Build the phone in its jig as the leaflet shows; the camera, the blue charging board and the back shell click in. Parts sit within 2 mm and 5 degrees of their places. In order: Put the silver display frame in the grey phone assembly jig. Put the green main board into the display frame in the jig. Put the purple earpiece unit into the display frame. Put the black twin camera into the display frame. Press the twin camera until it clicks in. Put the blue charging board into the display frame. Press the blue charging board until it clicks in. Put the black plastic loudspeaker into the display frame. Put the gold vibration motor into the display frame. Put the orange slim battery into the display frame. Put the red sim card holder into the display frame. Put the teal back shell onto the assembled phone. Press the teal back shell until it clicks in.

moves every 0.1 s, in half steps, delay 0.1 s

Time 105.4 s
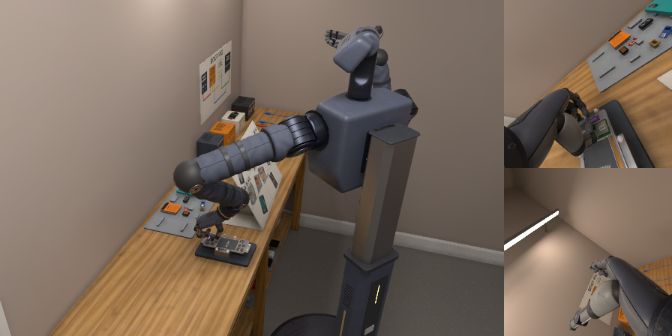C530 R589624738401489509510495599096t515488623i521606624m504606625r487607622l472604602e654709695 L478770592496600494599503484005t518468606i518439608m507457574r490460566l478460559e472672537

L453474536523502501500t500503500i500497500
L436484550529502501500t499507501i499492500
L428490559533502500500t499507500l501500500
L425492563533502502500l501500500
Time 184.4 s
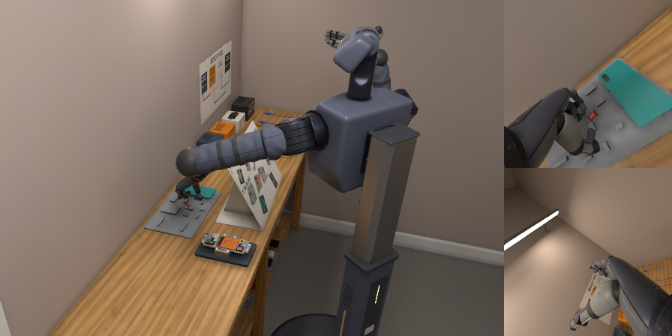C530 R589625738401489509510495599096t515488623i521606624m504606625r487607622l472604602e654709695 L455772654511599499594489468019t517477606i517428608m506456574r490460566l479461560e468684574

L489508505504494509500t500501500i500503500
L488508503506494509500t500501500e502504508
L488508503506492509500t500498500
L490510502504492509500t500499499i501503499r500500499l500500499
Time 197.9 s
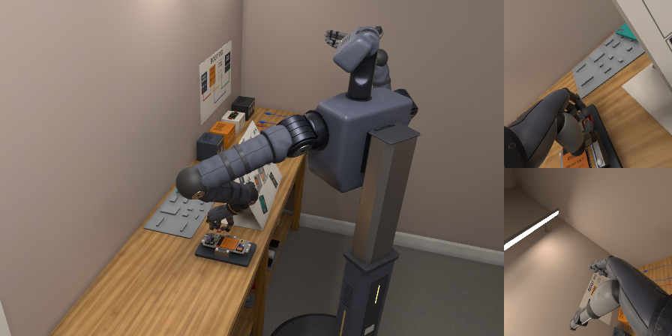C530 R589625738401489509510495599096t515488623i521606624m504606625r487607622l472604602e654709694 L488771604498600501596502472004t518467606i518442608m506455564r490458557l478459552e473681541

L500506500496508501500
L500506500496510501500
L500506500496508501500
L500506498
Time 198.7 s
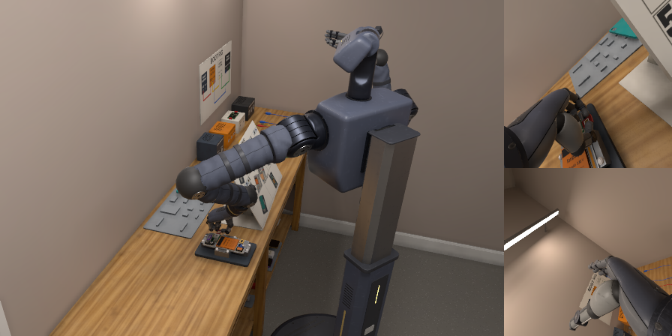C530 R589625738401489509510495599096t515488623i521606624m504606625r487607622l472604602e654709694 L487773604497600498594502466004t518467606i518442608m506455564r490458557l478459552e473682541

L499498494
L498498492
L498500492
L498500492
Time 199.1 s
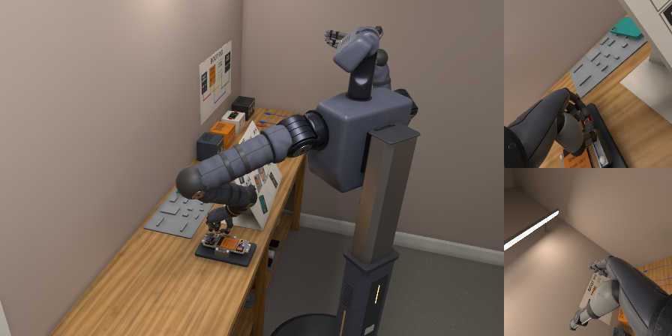C530 R590625738401489509510495599096t515488623i521606624m504606625r487607622l472604602e654709694 L487773603497600498594502466004t519467606i518442608m506455564r490458557l478459552e473681541

hold
hold
hold
R498500499
hold
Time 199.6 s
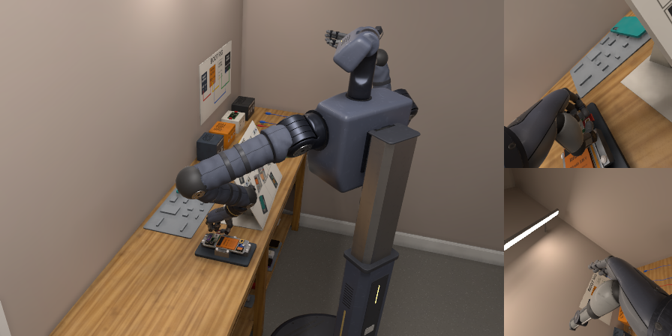C530 R589625738401489509510495599096t515488623i521606624m504606625r487607622l472604602e654709694 L487773602497600498594502466004t519467606i518442608m506455564r490458557l478459552e473680540

hold
R501498498 L500502500
L500500502
L500498502
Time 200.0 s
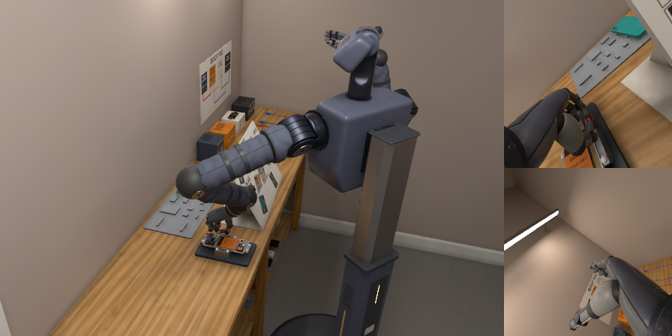C530 R589625738401489509510495599096t515488623i521606624m504606625r487607622l472604602e654709695 L487773602497600498594502466004t519467606i518442608m506455564r490458557l478459552e473681540

L500496502
L499498502500504500500
L499500502500508500500
hold
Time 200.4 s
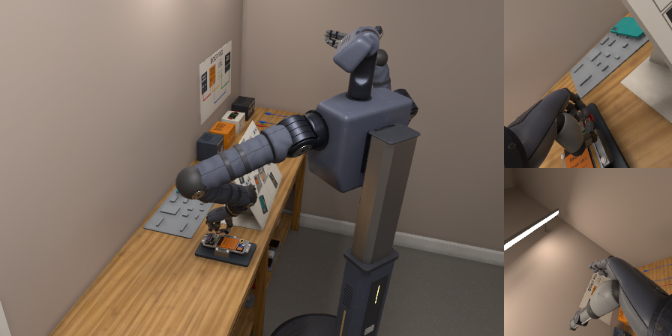C530 R589625738401489509510495599096t515488623i521606624m504606625r487607622l472604602e654709695 L487773603497600498593502464004t518467606i518442608m506455564r490458557l478459552e473680540

hold
hold
hold
hold
L500500500507500502500
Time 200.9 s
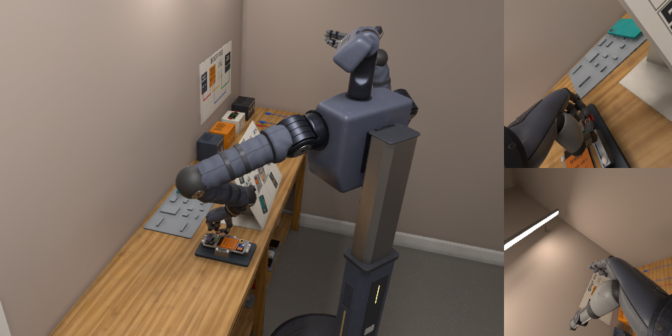C530 R589625738401489509510495599096t515488623i521606624m504606625r487607622l472604602e654709695 L487773603497600498593502462004t518467606i518442608m506455564r490458557l478459552e473680540

L500500498511500503500
L501502498511500503500
L501502498511498503500
L502502500
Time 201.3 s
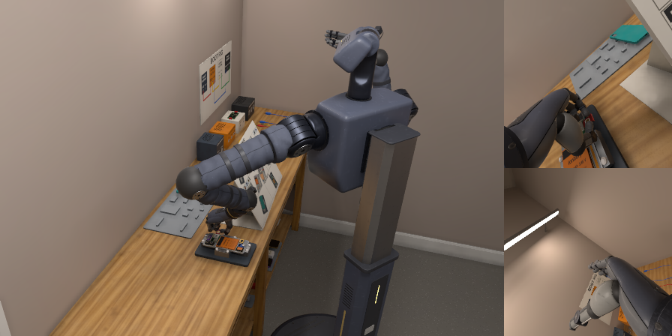C530 R589625738401489509510495599096t515488623i521606624m504606625r487607622l472604602e654709695 L487773603494600506593508463004t518467606i518442608m506455564r490458557l478459552e473680539

L502502500502500501500
L500500498
L499500496
R500500500 L499500496
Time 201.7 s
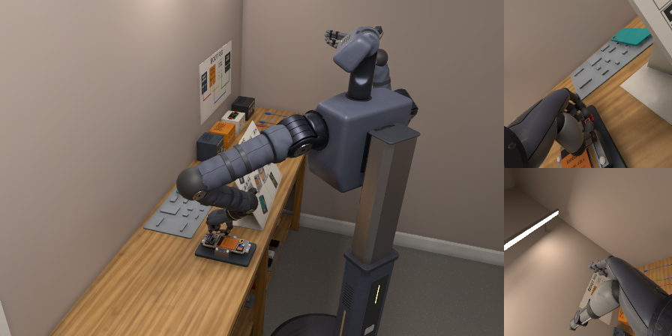C530 R589625738401489509510495599096t515488623i521606624m504606625r487607622l472604602e654709695 L487773603494600507593509463004t518467606i518442608m506455564r490458557l478459552e473680538

L499500496
hold
L499500496
hold
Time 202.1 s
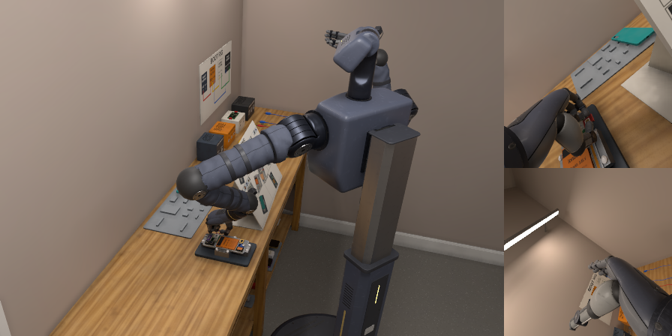C530 R589625738401489509510495599096t515488623i521606624m504606625r487607622l472604602e654709694 L487773602494600507593509463004t518467606i518442608m506455564r490458557l478459552e474680538

hold
hold
hold
L500502498498498500500
L499502496496498501500
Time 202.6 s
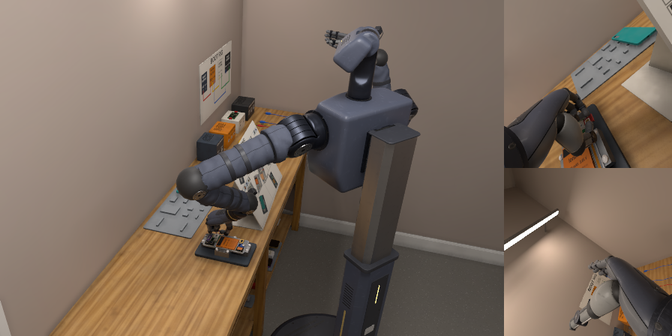C530 R589625738401489509510495599096t515488623i521606624m504606625r487607622l472604602e654709694 L486773602493600506593508464004t518467606i518442608m506455564r490458557l478459552e474680538

L499500496496498501500
L499500496496498501500
L499500496
L498500499498500500500
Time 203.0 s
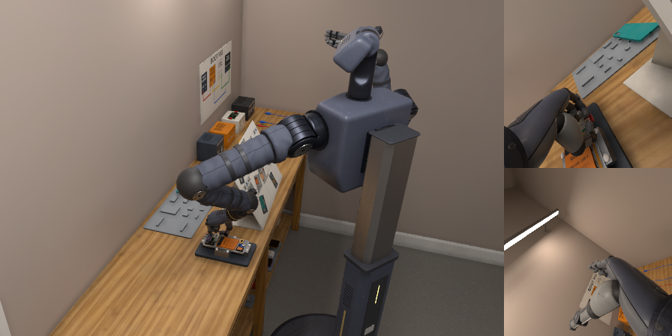C530 R589625738401489509510495599096t515488623i521606624m504606625r487607622l472604602e654709694 L486773601493600504593508465004t518467606i518442608m506455564r490458557l478459552e473680538

Li501503498
L500500500t499500500i500501500
Lt500501500i500499500
Lt500503500i499498500
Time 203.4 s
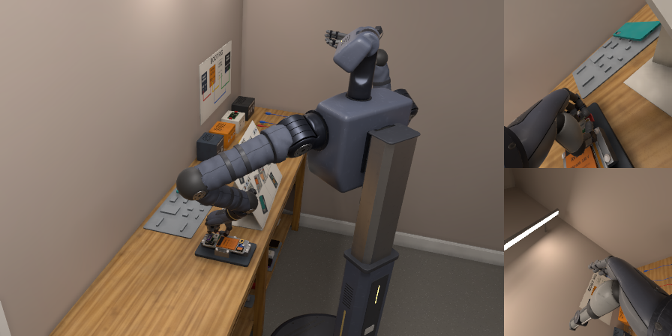C530 R589625738401489509510495599096t515488623i521606624m504606625r487607622l472604602e654709694 L486773601493600503593508465004t518467606i518442608m506455564r490458557l478459552e473680538

Lt500504501i499496500
Lt500504500
Li499496500m500500501r500500501l500500501
Lt500500499i500497500m500501504r500500502
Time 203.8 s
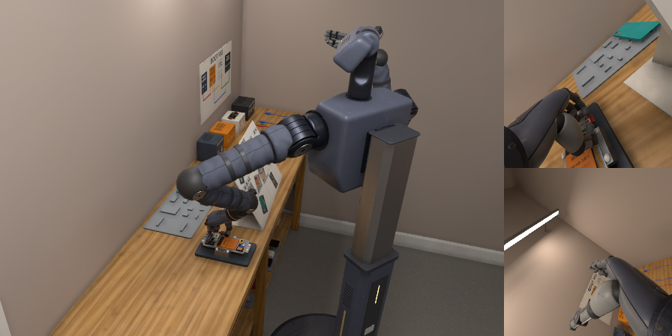C530 R589625738401489509510495599096t515488623i521606624m504606625r487607622l472604602e654709694 L486773601493600503593508465010t518471606i518438608m506455564r490458557l478459552e473680538

Lt500499500m500500506l500500503
Lm500500506r501503504l500500503
Lm500500505r501503504l500500503
Lm500501504r500502504l501502504
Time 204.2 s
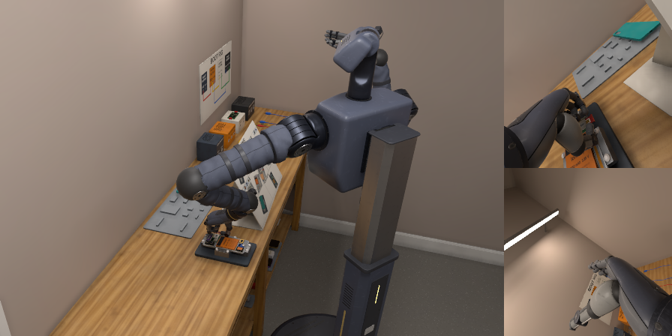C530 R589625738401489509510495599096t515488623i521606624m504606625r487607622l472604602e654709694 L486773601493600503593508465010t518471606i518435608m506456571r491461562l478459556e473680538

Lm500501503r500499504l501501503
Ll501501503
L500494502500498500500m500500501r500500502
L501490504501496498500t499502500i499499500r500500501
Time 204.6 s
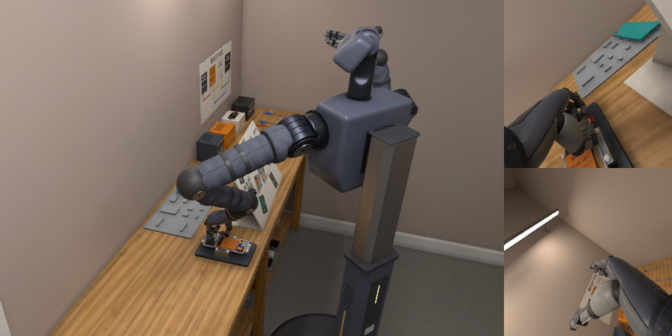C530 R589625738401489509510495599096t515488623i521606624m504606625r487607622l472604602e654709694 L486773601493600503593508465010t518471606i518435608m506457574r490460565l479461559e473680538

L502492508501490496500
L505496513503484495500
L507500519502482493500
L506502517502484493500e495512522
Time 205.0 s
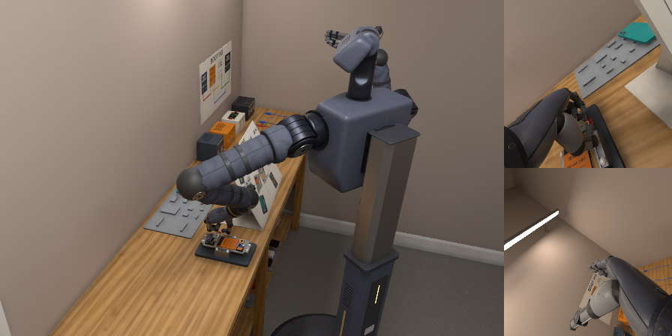C530 R589625738401489509510495599096t515488623i521606624m504606625r487607622l472604602e654709694 L487772603496600504597505475012t517472606i517434608m506456574r490460566l479461560e473682540

L503504514503484495500
L502508508503486495500
L500506502501492498500
hold
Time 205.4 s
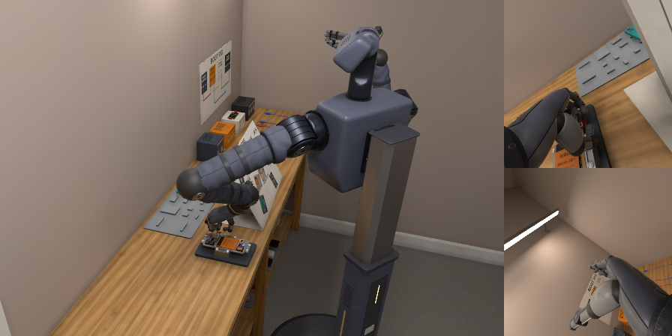C530 R589625738401489509510495599096t515488623i521606624m504606625r487607622l472604602e654709695 L488773606499600506599502484012t517473606i517434608m506456574r490460566l479461560e473684543

L500500500
Lt501496500i501505500
Lt501495500
Li501505500
Lt500497500i501506500
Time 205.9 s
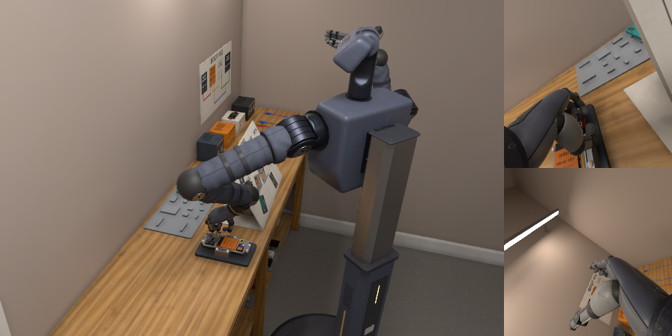C530 R589625738401489509510495599096t515488623i521606624m504606625r487607622l472604602e654709695 L488773606499600506599502484007t518469606i518438608m506456574r490460566l479461560e473684543

Li500505500
Lt499498500i500505500
Lt500498500i501506500
Lt500497500
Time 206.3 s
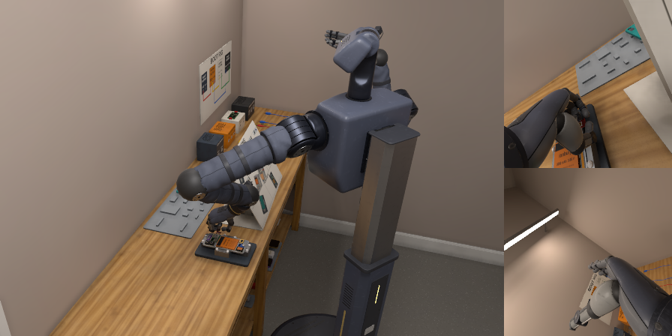C530 R589625738401489509510495599096t515488623i521606624m504606625r487607622l472604602e654709695 L488773606499600506599502484001t517466606i518444608m506456574r490460566l479461560e473684543

Lt500497500i500504499
Lt500496500i500502499
Lt500496500
L500502498t500496500
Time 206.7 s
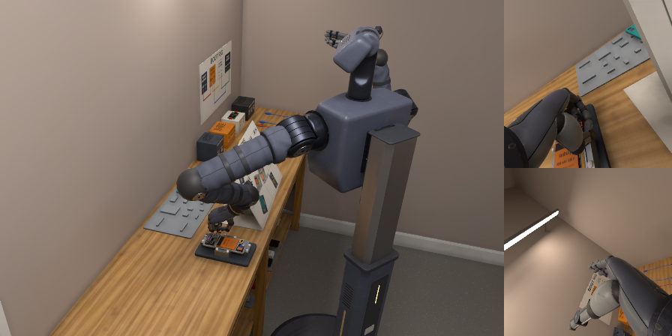C530 R589625738401489509510495599096t515488623i521606624m504606625r487607622l472604602e654709695 L488773606499600506599502484000t518463607i519448608m506456574r490460566l479461560e473684543

L499502496t500495500
L498502492t500499499i500502499
L498500492t500498498i500503498m500500498r500499498l500500498
L498500492m500500497r500500497
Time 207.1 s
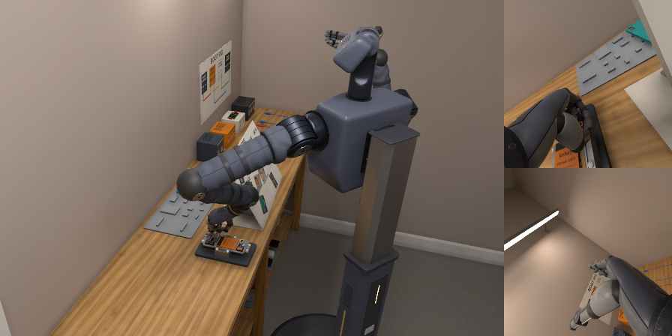C530 R589625738401489509510495599096t515488623i521606624m504606625r487607622l472604602e654709695 L487773604499600506599502484000t517460607i519448608m506456574r490460566l479461560e473683542

L498500492m500500497l500500497
L498500492m500500497r500500497
L500500492m500500497l500499498
L498500492l500499498
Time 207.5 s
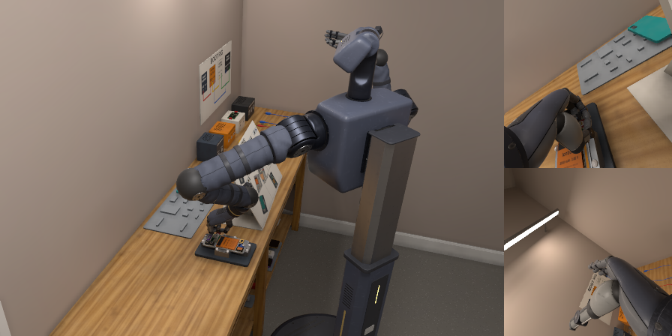C530 R589625738401489509510495599096t515488623i521606624m504606625r487607622l472604602e654709695 L487773603499600506599502484000t517460606i519449607m506456570r491460562l479461557e473682541

L498500492r499499499
hold
hold
L501496504t500499500i500500499m500500501r500500501l501501501
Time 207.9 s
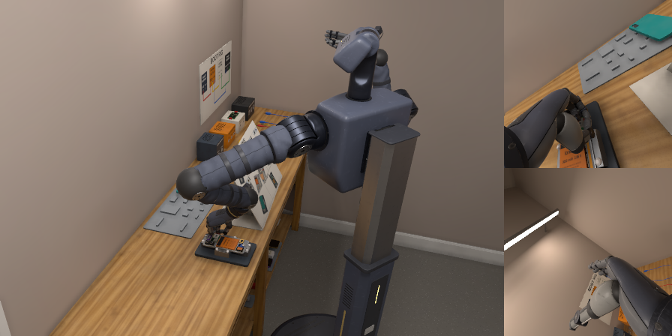C530 R589625738401489509510495599096t515488623i521606624m504606625r487607622l472604602e654709695 L487773602499600506599502484000t517460606i519449607m506456569r490459561l478460555e473682541

L502492508t500502500i499496500m500500502r500500502l501501503
L502484510t500510501i498487501r500499503l500501504
L502480508t500511501i498487501m500500502r500499503
L501478504m500500502r500500502l500500502
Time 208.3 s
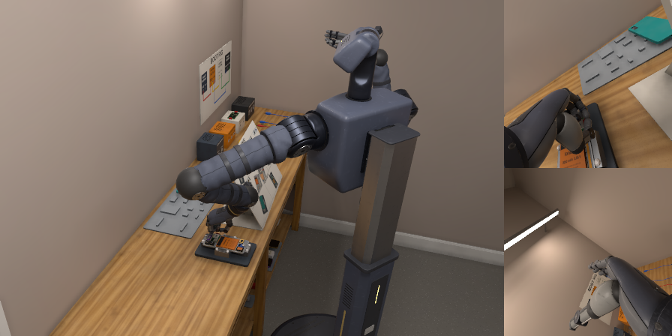C530 R589625738401489509510495599096t515488623i521606624m504606625r487607622l472604602e654709695 L487771603499600506599502484002t517465606i518441608m507456570r490459563l479461558e473681541

L500482502t500503500m500500502
L500488500m500500503r500501501
L500496500
Li500501500r500501501
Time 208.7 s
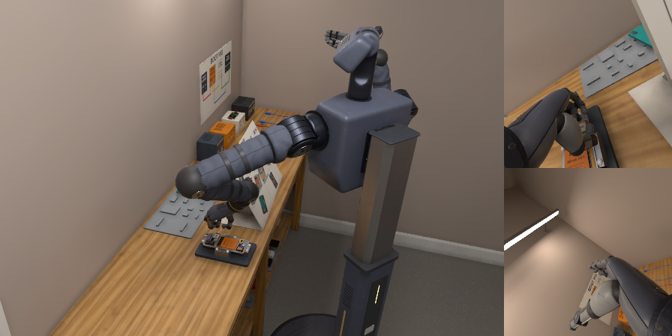C530 R589625738401489509510495599096t515488623i521606624m504606625r487607622l472604602e654709695 L487768603499600506599502484010t517471607i517435608m507457573r490459565l478461559e473680540

hold
hold
L499484506500506502500
L497468513503512505500
L495468522505520511500
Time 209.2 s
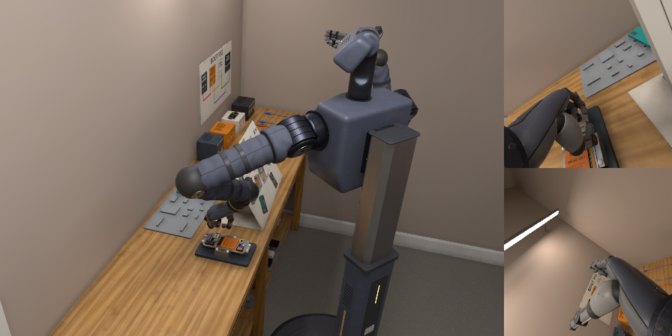C530 R589625738401489509510495599096t515488623i521606624m504606625r487607622l472604602e654709695 L487766604498600506598503481010t517471607i517435608m507456574r490460566l478461559e472678539

L494480526506526515500
L496490519502520510500
L498498507501508504500
hold
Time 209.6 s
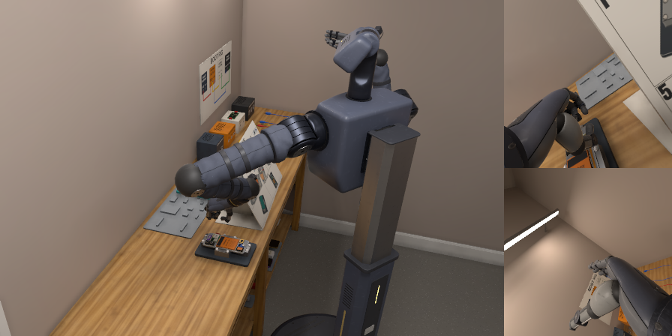C530 R589625738401489509510495599096t515488623i521606624m504606625r487607622l472604602e654709695 L486762609491599509594511467010t517471607i517435608m507456574r490460566l478461559e472678539

hold
hold
Lt501503504i499496506
Lt501513514i498483515
Lt502529517i497468516
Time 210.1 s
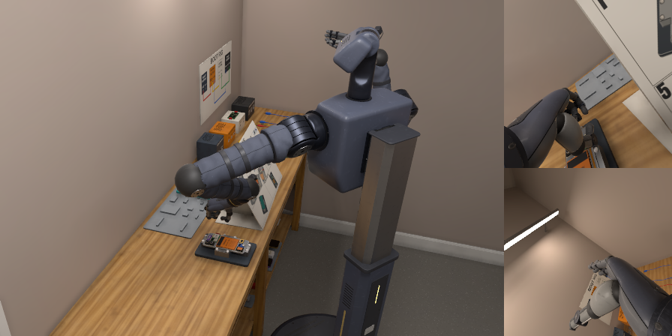C530 R589625738401489509510495599096t515488623i521606624m504606625r487607622l472604602e654709695 L486762609491599510594512467013t518472609i517433612m507456574r490460566l478461559e472678539

Lt498535512i499465508
Lt498528504i500477501
Lt497515499i501489498
Lt498506499
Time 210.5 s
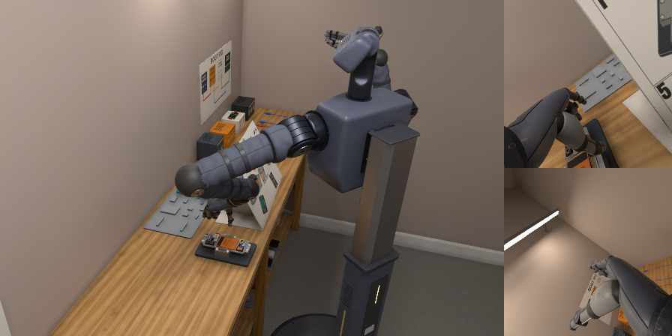C530 R589625738401489509510495599096t515488623i521606624m504606625r487607622l472604602e654709695 L486762609491599510594512467068t517508624i515396624m507456574r490460566l478461559e472678539

hold
hold
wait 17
L497494513502514508500t500497501i500508502
L492490527504526516500t500496501i500509502
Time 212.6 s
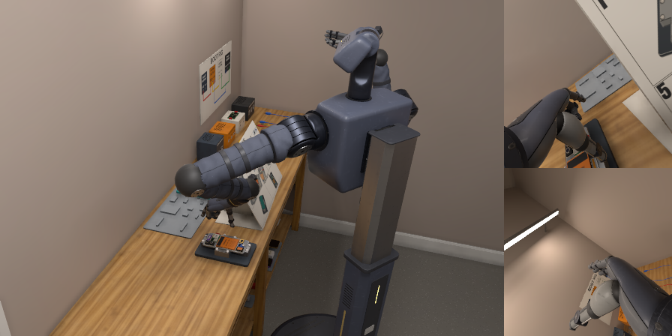C530 R589625738401489509510495599096t515488623i521606624m504606625r487607622l472604602e654709695 L486762609491599510593512466072t515512623i515394623m507456574r490460566l478461559e472678539

L489490531502532518500
L489492529502534518500t500494501
L488492528502534518500t500492502i500508502m500500499r500500499
L488494528500534516500t500497500i499500500m499500500r500499500
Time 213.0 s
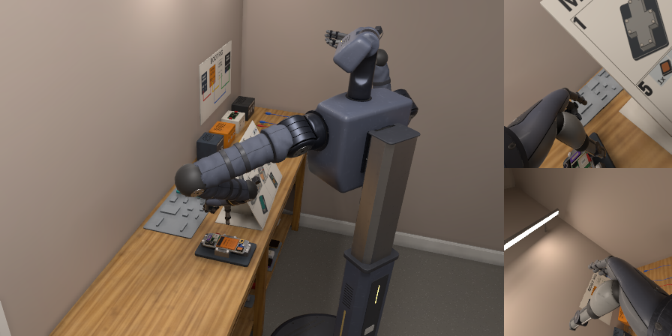C530 R589625738401489509510495599096t515488623i521606624m504606625r487607622l472604602e654709695 L483760616481597516580525446062t515506625i515403625m507456574r490460566l478461559e472677538

L486496528499534515500t500494501i500506501m500500499r500500499
L483498525499534515500t500488502i500512501m500500497r500500497l500500498
L481500523499536513500t500478502i501523501r500500497l501500497
L478502520498536511500t500505499i500493499m500500501r500500501l500500501
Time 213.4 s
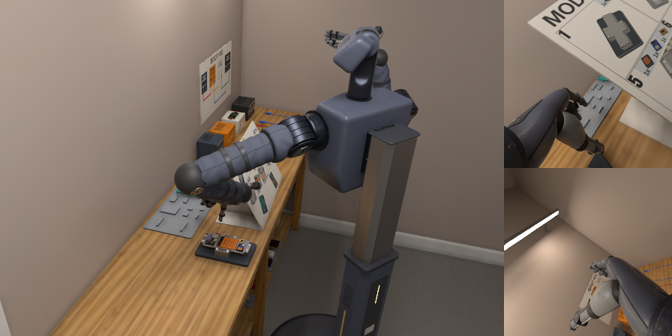C530 R589625738401489509510495599096t515488623i521606624m504606625r487607622l472604602e654709695 L480759622475595520561532427047t515496626i515413627m506456572r490460564l478461558e472674537

L478502518498536509500m500500503r500500502l500500502
L476504518498536507500l500500502
L472506519495536505500r500500501
L470506522495536503500t500502499
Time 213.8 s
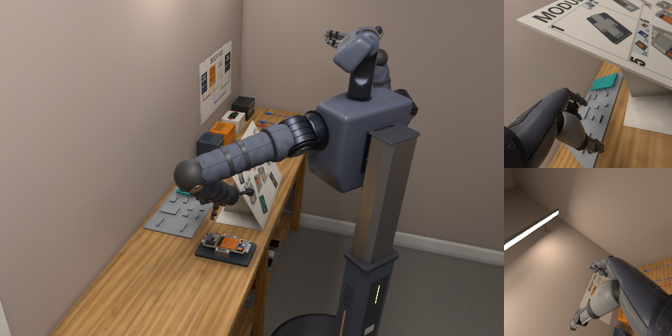C530 R589625738401489509510495599096t515488623i521606624m504606625r487607622l472604602e654709695 L474760626475593525537533413058t515503625i515404626m506456574r490460565l478461560e472671535

L470506528496538501500
L467508535496538499500e492496516
L464508548494536499500
L464508562494536501500
